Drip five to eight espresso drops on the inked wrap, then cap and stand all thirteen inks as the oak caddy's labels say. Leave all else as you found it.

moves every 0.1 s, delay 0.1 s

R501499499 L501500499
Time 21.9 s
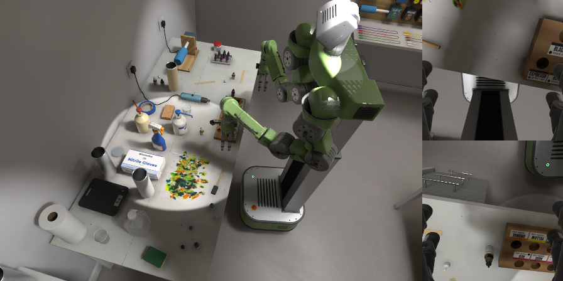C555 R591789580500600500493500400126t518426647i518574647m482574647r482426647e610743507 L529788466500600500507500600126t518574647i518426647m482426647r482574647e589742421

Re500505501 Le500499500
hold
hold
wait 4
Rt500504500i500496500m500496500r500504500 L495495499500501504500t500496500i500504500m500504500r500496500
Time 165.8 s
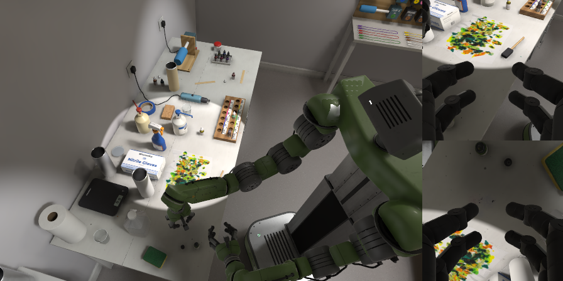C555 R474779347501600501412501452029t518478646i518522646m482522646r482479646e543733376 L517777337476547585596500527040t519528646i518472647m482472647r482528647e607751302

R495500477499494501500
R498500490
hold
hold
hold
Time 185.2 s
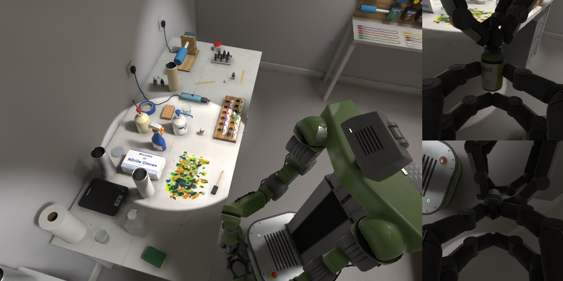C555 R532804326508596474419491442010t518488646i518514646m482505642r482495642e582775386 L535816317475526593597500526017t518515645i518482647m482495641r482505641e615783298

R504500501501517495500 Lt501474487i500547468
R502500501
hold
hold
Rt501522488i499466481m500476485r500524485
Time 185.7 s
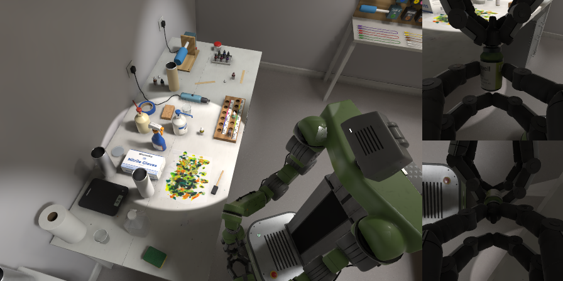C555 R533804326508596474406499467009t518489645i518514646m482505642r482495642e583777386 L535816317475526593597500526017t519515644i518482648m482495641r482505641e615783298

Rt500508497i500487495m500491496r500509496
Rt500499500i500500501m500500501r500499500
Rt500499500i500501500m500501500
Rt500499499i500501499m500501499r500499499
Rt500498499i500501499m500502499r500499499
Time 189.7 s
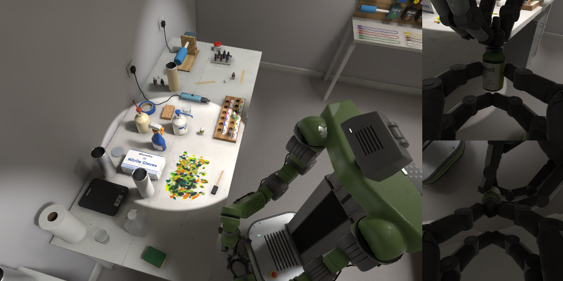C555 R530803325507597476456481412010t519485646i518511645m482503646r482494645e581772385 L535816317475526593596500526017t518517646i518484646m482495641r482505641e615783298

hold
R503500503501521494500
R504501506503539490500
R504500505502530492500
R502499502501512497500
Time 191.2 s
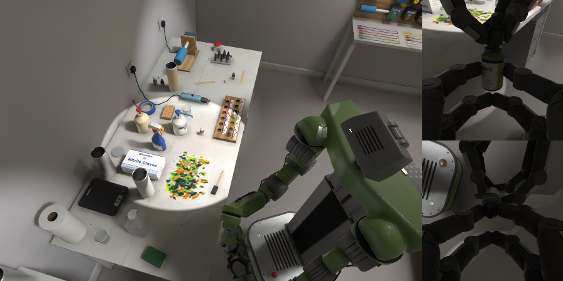C555 R531803326507597475420491441010t517486645i518512645m482503646r482494645e581775385 L535816317475526593597500525017t518516645i518483647m482495641r482505641e615783298

Lt499501500i500499500m500499500r500501500
R501499501500501500500i499460473 Lt500502500i500500499m500499499r500501499
Ri499460473 Lt500502500i500499499m500499499r500501499
Ri498460473 Lt500503500i500498499m500498500r500502500
Ri498460473 Lt500510500i500491499m500486502r500513502
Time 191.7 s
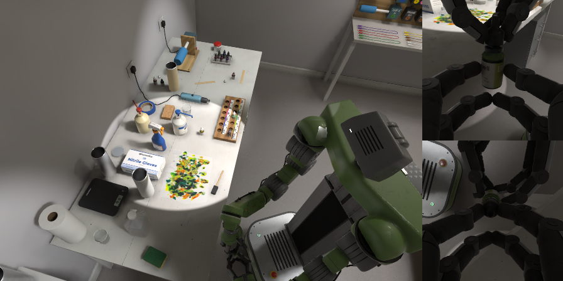C555 R531803326507597475419491442010t518485645i518512645m482503646r482494645e581775385 L535816317475526593597500526023t518519645i518480647m482493642r482508642e615783298

Ri498460473 Lt501510501m500483504r500516504
Ri498460473 Lt501507501i500494500m500484504r500516504
Ri498460473 Lt501501501m500490503r500510503
R500498502i498460473 L501499499r500506501
R498496504i498460473 L502498496m500497500
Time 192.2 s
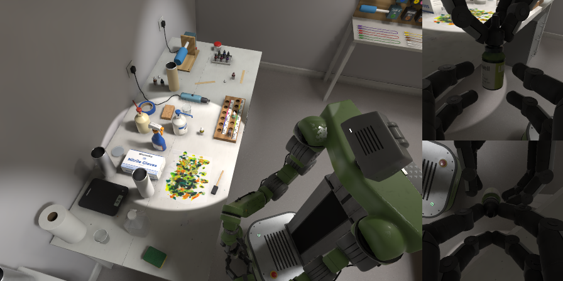C555 R531803326507597475419491442010t518485645i518512645m482503646r482494645e581775385 L535816317475526593597500526040t519528647i518472647m482474646r482525646e615783298

R491493511501498500500i498460473e498487503 L503497492e499500499
R482491520501496501500i498460473 L505496487m500499500
R473491530501493502500i498460473 L505495484
R466494538501491503500i498460473 L505495485
R463495543501491503500i498460473 L504495488
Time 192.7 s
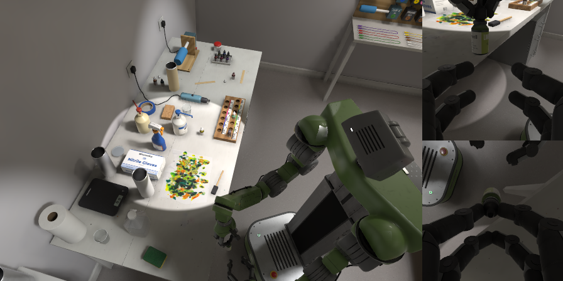C555 R522800336507597477424490436010t518485645i518512645m482503646r482494645e579769387 L537814311474526593596500526039t519527647i518472647m482472647r482528646e615782297

R464496546501491503500i498460473 L503497492
R467495549502490503500i498460473
R471495551502490504500i498460473 L501499499
R474496552502490504500i498460473
R478497553502490503500i498460473
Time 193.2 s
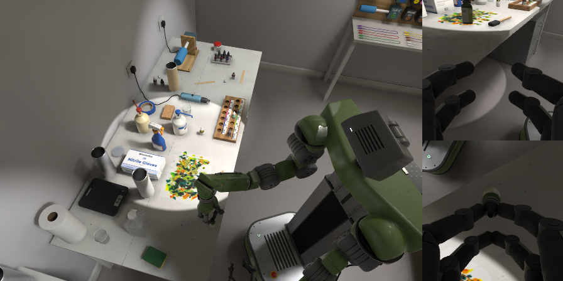C555 R504798361506598480437488423010t518485645i518512645m482503646r482494645e571762392 L538814308475526593596500526039t519527647i518472647m482472647r482528646e614781295

R482496554502490503500i498460473
R485495556502490503500i498460473
R488496557502490503500i498460473
R492496557502490502500i498460473
R496496556502490502500i498460473
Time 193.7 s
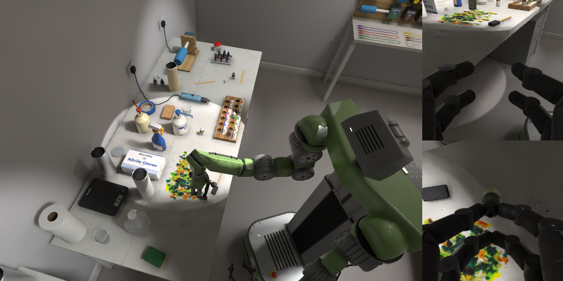C555 R495796390505598483453487413010t518485645i518512645m482503646r482494645e567756401 L538813308475526593597500526039t519527647i518472647m482472647r482528646e614781295

R498495557503490503500i498460473e496495517
R500496557503490503500i498460473e494498517
R501497557502490502500i498460473e495494518 Le499502500
R501496557502490502500i498460473
R502496557502490502500i498460473
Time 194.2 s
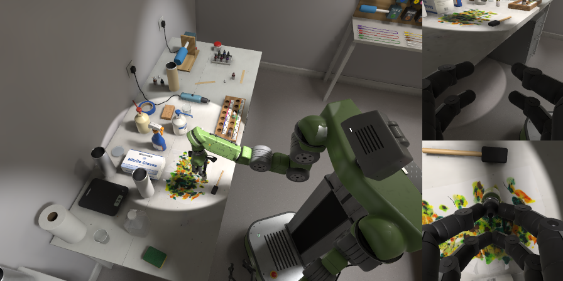C555 R494794420504599486470488405010t518485645i518512645m482503646r482494645e565752410 L538813308475526593597500526039t519527647i518472647m482472647r482528646e614782295

R504496557503490502500i498460473
R505496556503490502500i498460473
R508496556503490502500i498460473
R512496555502490501500i498460473
R515496555502490501500i498460473
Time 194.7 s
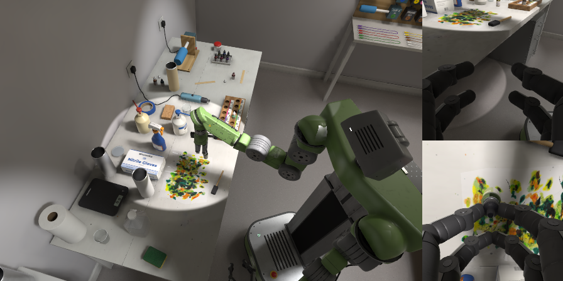C555 R497793451503599490488491401010t518485645i518512645m482503646r482494645e562747421 L538813308475526593597500526039t519527647i518472647m482472647r482528646e614782296

R517496555503490502500i498460473
R521496553503490502500i498460473
R524496551503490501500i498460473
R527496550502490501500i498460473e506498522
R530496548502490501500i498460473e507503521 Le499498500
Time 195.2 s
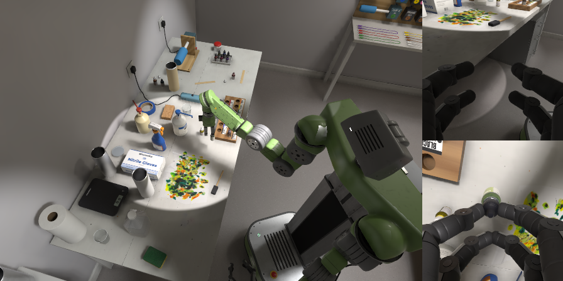C555 R507791479502600494507494400010t518485645i518512645m482503646r482494645e563743433 L538813308475526593597500526039t519527647i518472647m482472647r482528646e614782296

R533496547503490501500i498460473
R535495546503490501500i498460473
R538496543502490501500i498460473e513499519
R541496540502490501500i498460473e515500517
R541496537503490501500i498460473
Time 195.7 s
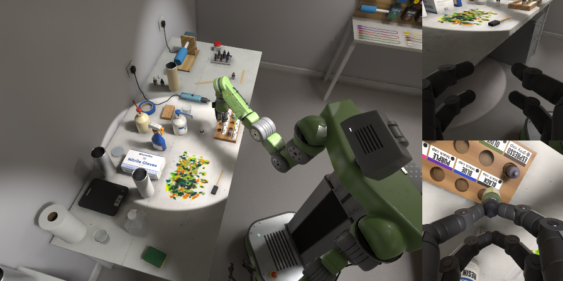C555 R525790504501600497525497403010t518485645i518512645m482503646r482494645e569742444 L538814308475526593597500526039t519527647i518472647m482472647r482528646e614782295

R538497533503491500500i498460473
R530497525502493500500i498460473e510503512 Le500499500
R519497515501496500500i498460473
R510499507501498500500i498460473
Ri497460473
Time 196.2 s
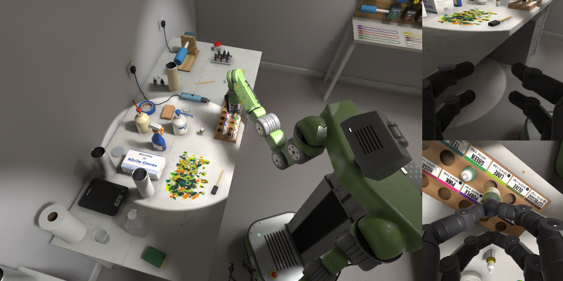C555 R540789517500600500537500407010t518485645i518512645m482503646r482494645e575743451 L538813308475526593596500526039t519527647i518472647m482472647r482528646e614782295

R502499500i497460473
Ri497460473
Ri497460473
R501499499i497460473
Ri497460473
R501499498i497460473
R501498497i497460473 L501500498
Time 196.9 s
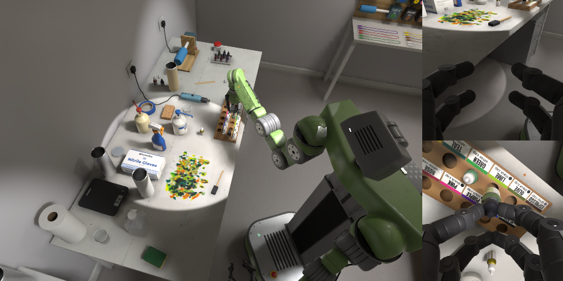C555 R540789518500600500537500407010t518485645i518512645m482503646r482494645e576743451 L538813308475526593597500526039t519527647i518472647m482472647r482528646e614782295

R501498498i497460473
Ri497460473
Ri497460473 L501499500
R501500499i497460473
R500504499i497460473
R499509499i497460473
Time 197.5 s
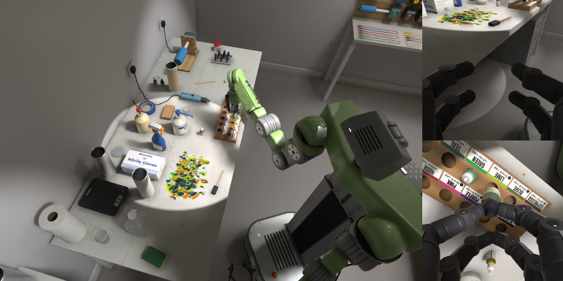C555 R540789517500600500537500407010t518485645i518512645m482503646r482494645e576743451 L538813308475526593597500526039t519527647i518472647m482472647r482528646e614782295

R498518499501500499500i497460473
R497526498i497460473
R497531498501500499500i497460473
R498530499501500499500i497460473
R499527499i497460473
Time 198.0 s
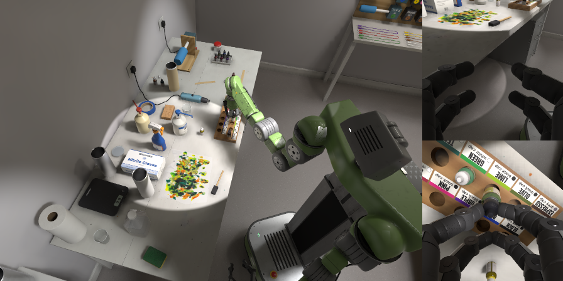C555 R538801517502600501537500407010t518485645i518512645m482503646r482494645e575750450 L538813308475526593597500526039t519527647i518472647m482472647r482528646e614782295

R500521499i497460473
R500514499i497460473
R501509499i497460473
R501505499i497460473
R501503499i497460473
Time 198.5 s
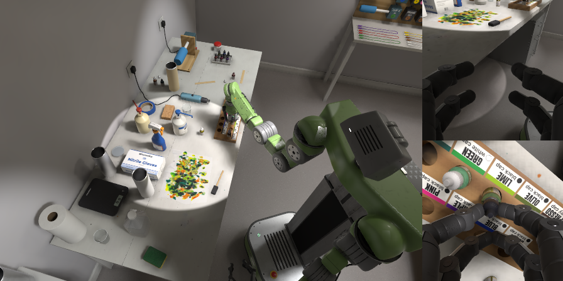C555 R538811517502600501537500407010t518485645i518512645m482503646r482494645e575756449 L538813308475526593597500526039t519527647i518472647m482472647r482528646e614781295

Ri497460473
Ri497460473
Ri497460473
Ri497460473
Rt501522489i497468482m500467478r500531479
Rt500508497i499488495m500488494r500512494
Rt500499500i500500501m500501500r500499500
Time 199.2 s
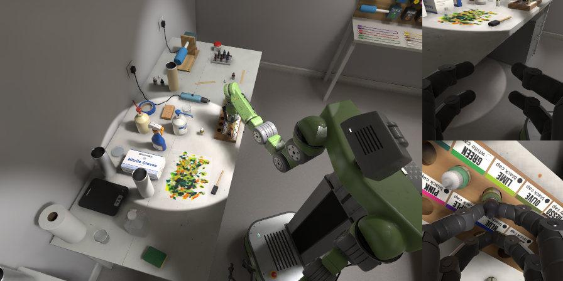C555 R538811517502600502537501407010t518486645i518512645m482504646r482494646e575756449 L538813308475526593597500526039t519527647i518472647m482472647r482528646e614782295

Ri500501500
Rt500498500i500501500m500501500r500499500
Ri500501499m500501499r500499499
Rt500494500i500505500m500506500r500494500
Rt500491500i500509500m500513500r500488500
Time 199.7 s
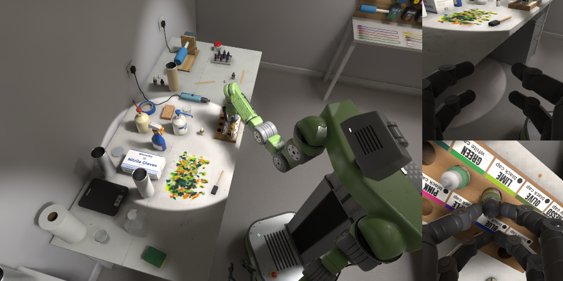C555 R538811517502600502537501407016t518482646i518515646m482507646r482491646e575756449 L538813308475526593597500526039t519527647i518472647m482472647r482528646e614782295

Rt500493501i500507501m500514501r500488501
Rt500498501m500511500
Rt500502501
R501495500t500503500r500498500 L501496499
R501490500 L501491499
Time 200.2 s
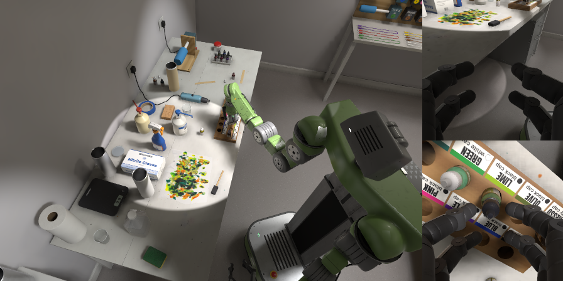C555 R538811517502600502537501407030t518476647i518522646m482521647r482479647e575756449 L538813308475526593597500526039t519527647i518472647m482472647r482528646e614782295

R501482500 L501488500
R501474499 L502487500
R501463499 L502489499
R501457499 L501492499
R501456499
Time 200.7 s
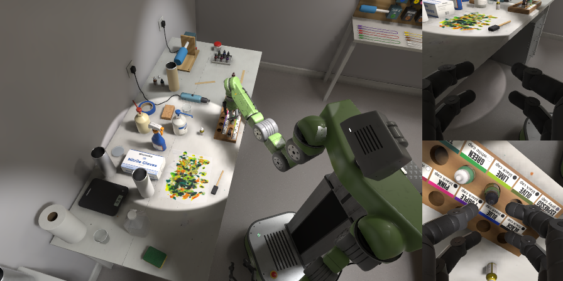C555 R538798517502600502537501407028t518478646i518522646m482522646r482478647e575751450 L538808308475526593596500526039t519527647i518472647m482472647r482528646e614780296

R501462499
R501472500
R501484500
R501493500
hold
